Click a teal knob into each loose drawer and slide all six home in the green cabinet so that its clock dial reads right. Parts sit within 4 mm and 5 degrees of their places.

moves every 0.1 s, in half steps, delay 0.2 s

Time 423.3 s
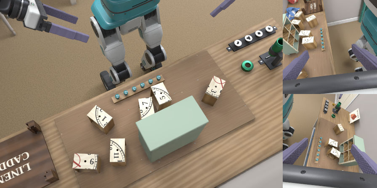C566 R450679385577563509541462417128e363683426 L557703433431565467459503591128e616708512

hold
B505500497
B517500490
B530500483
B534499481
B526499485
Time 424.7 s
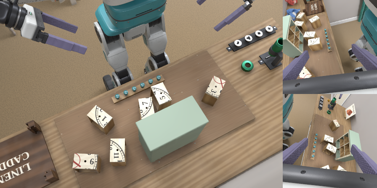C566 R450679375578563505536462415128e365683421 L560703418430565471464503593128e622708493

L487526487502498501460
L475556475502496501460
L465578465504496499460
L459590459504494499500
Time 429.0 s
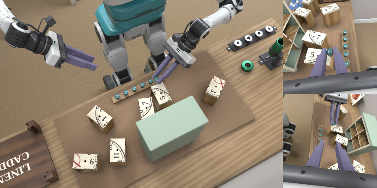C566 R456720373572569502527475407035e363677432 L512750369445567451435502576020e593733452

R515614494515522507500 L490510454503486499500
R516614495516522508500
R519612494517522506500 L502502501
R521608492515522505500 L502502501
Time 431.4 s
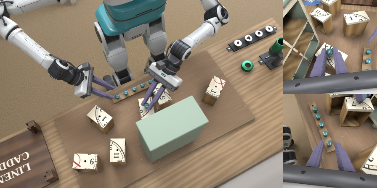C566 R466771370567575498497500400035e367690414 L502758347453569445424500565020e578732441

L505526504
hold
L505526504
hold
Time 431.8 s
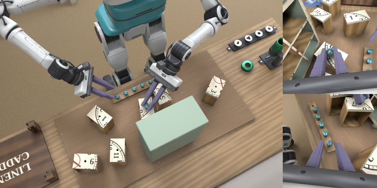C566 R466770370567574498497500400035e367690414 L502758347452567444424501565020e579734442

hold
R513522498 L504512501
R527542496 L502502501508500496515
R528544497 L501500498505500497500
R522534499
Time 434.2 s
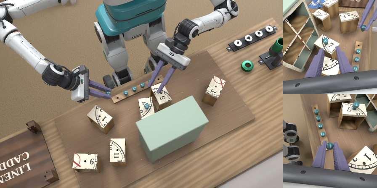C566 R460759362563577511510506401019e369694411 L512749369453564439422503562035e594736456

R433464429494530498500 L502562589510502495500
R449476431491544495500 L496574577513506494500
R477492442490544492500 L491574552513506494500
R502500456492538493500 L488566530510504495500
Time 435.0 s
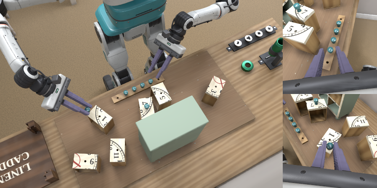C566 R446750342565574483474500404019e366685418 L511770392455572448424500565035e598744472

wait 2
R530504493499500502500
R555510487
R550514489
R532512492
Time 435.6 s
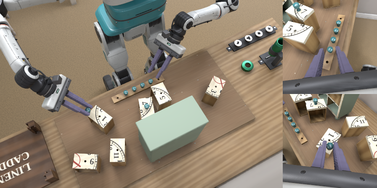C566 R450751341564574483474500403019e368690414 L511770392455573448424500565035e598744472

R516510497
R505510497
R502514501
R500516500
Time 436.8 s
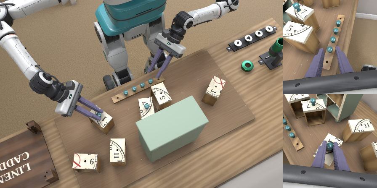C566 R456758339566573481474499404019e369694411 L511770393455572448424500565035e598744472

R500502500503500505515 L482544473
R502500501 L481546475499502502500
L485534480
L490520491500500500500
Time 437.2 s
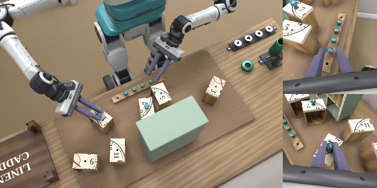C566 R456758339565574482474500404023e369694411 L509777389455573448424500565035e594747471

L497506497
hold
L502500501500500500465
hold
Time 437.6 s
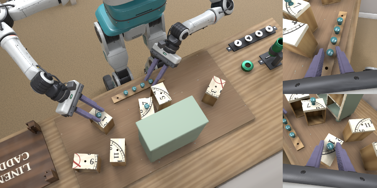C566 R456758339564575482474500404034e369694411 L507780387454572448425500566035e593748470

L500500500
hold
hold
hold
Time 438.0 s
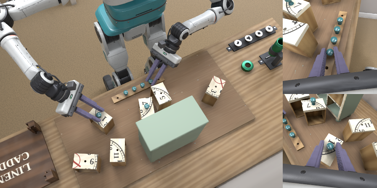C566 R456758339564575482474500404034e369694411 L507780387454572448425500566020e593748470

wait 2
R488472511501500496500 L502472501
R485450527504500495500 L510442501
R506458559505496491500 L537426508504494501500
R538486588506492489500e486466535 L568426510508488503500
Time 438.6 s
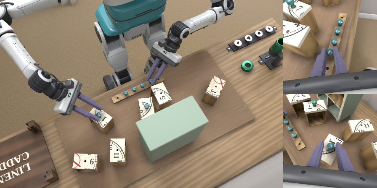C566 R455752342566573483473501404034e368690414 L508774387454572448425500566020e594746469

R554516598503488491500 L594436508509478503500
R557538595499484496500 L609448502512470502500
R553558587496480501500 L615460496513466500500
R551568576493478502500 L621466492507464498500
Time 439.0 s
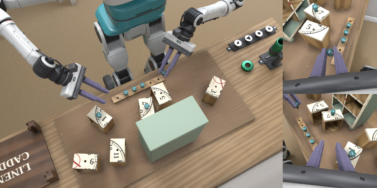C566 R465755362571570490482504402034e366685419 L527760389461575446415494553020e604738472

R543570554495484503500 L624472488499462496500
R535562535497492501500 L625476485494464494500
R520536515 L624480482489468494500
R507512504 L620482481487474496500
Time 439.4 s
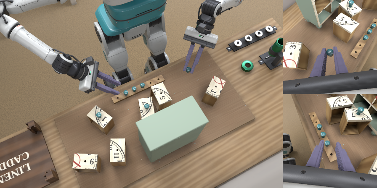C566 R474769374571570495494500400034e368692414 L554753386479576439404495528020e612731481

L602490477491484495500
L578496475
L542500482
L513500494498500499500
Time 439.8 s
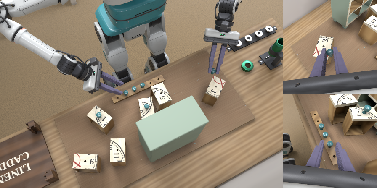C566 R475771375571570495494500400034e368693413 L576750381489573432401499516020e616727490

hold
hold
hold
hold
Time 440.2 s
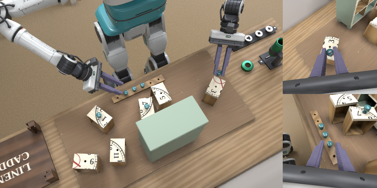C566 R475771375571570495494500400034e368693413 L578750381489572432401500516020e616727491

L497506472
L493512445
L494514449
L495514471
L498510487
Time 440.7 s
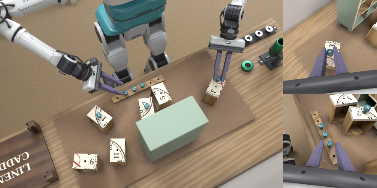C566 R475771375571570495494500400034e368693413 L577753372489573432401499516020e613729483

L500510494
L501512498
L500516500
L500520500
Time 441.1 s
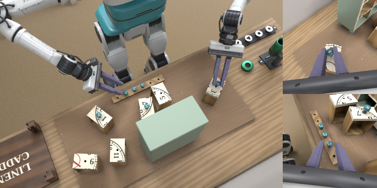C566 R475771375571570495494500400034e368693413 L577755370489572432401500516020e612731482

L501522503
L499522504
L500526506
L500528506
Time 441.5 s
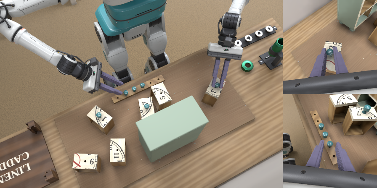C566 R475770375571570495494500400034e368693413 L577758370489571431401500516020e612732483

hold
hold
R516522497499500502500 L501514503
R530542493 L500504500508500501515
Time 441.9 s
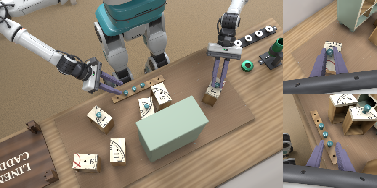C566 R475771375571570495494500400034e368693413 L577758370489570429401501516020e612732484

R532544494 L500502500
R524536497 L500500500
R513520500
hold
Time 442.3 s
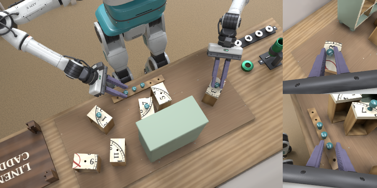C566 R481779374570571495494500400034e371703408 L577758370489572432401500516035e612732483

hold
R498500499500498500465
hold
R500500500500500500500
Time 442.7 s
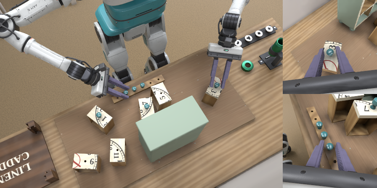C566 R482780374570571496494500400034e372703408 L577758370489572432401500516035e612732482

hold
hold
hold
hold
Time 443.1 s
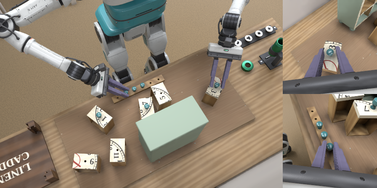C566 R482780374570571496494500400019e372703408 L577758370489573432401500516035e612732482

hold
R499474496500502500500 L496476513499502497500
R497444489502506501500 L487450525496506494500
R492424461501516503500 L457444528495514490500
R485420436501528504500 L422458525494520487500
R476426414501536504500 L399478517496526488500
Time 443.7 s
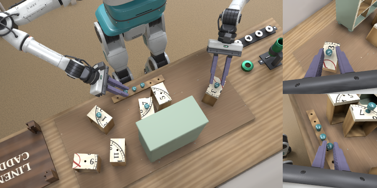C566 R481772372570571494490500400019e370699409 L575751374489571431402503519035e613729483

R467436403501540503500 L389496516499530491500
R456448397499544502500 L387512517502530494500
R448458396499546502500 L386522519504532499500
R437470399497544501500 L386530521508532507500e476514465
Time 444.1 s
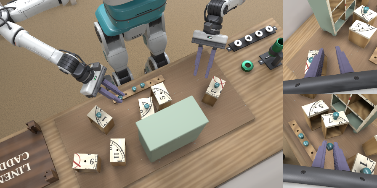C566 R475757353563573476464501407019e370696410 L552747378481571432408512538035e609731475

R430480401497544501500 L387534522509530511500
R423486403497544501500 L393540524509526511500
R418492405496540499500 L397544525509522511500
R418496405496538499500 L401548524
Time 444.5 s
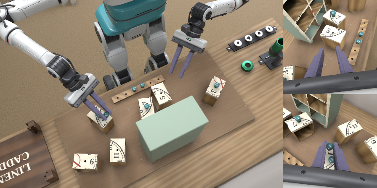C566 R460751331551574456435500424019e370695410 L527754383463573442419505558035e603735467

R423500407496534499500 L409552520
R442502413497528497500 L427552510
R463504427497520497500 L449548500
R483504456498512499500 L473530499
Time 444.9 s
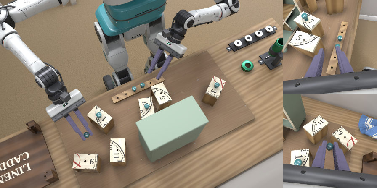C566 R443750311538572442417500444019e371698408 L507765388456573448423500564035e592744463

hold
R500498500 L500500500
hold
R504502495
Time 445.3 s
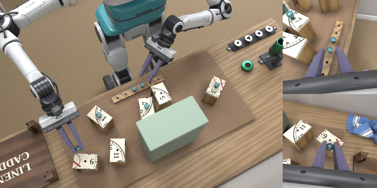C566 R440750303534571439413500451019e373701405 L502771387456573447423500564035e589746463

R515504473498500499500
R526508452
R525512456
R518512472
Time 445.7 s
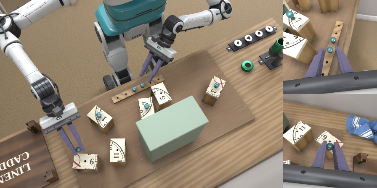C566 R442751299535571439413500451019e377706401 L502770387456573447423500564035e589746463

R507510485e510502489
R502510494e504498495
R501512498
R500516500
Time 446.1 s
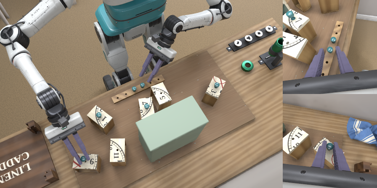C566 R445754293534571438413500451019e380708398 L502771387456573447423500564035e589746463

R500518500
R499520502
R499526504
R498526506
